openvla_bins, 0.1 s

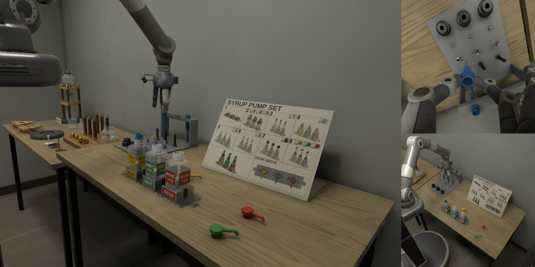R -172 -113 1261, -4 96 28, -29 -28 92, 18, tips 0 -23 176, 30 110 169, 0 19 178, -30 109 169. Base. Camera 381, 3 -97 -23

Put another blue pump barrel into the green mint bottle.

129 124 110 128 130 128 6 128 129 128 128 126 129 128 127 128 128 125 130 128 128 128
